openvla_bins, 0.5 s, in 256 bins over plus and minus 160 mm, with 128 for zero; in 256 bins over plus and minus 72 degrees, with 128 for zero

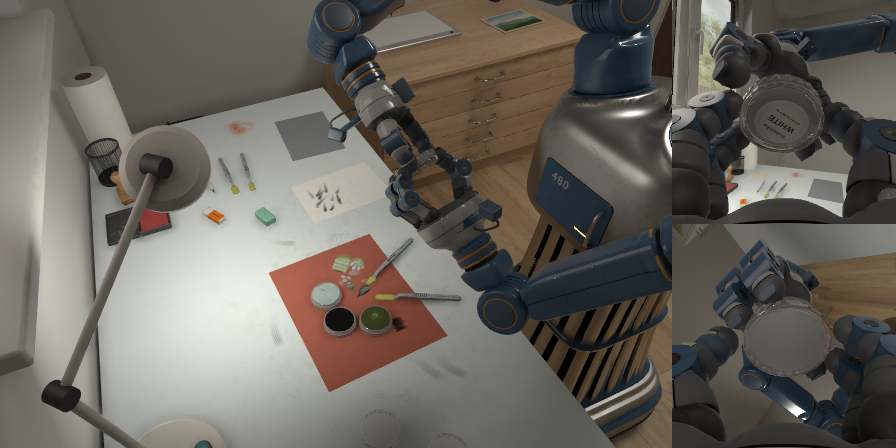R 109 -96 705, 52 85 -6, 34 -15 93, 68, tips 0 -46 116, 15 45 117, -16 45 117. L 126 -72 706, -54 -84 6, 80 -48 36, 53, tips 0 38 116, 15 -38 117, -15 -38 117. Camera 1557, -5 -72 -69

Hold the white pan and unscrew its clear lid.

128 128 128 128 127 129 96 128 134 128 128 121 128 128 122 128 128 128 128 128 128 128 85 128 129 128 128 128 128 127 127 128
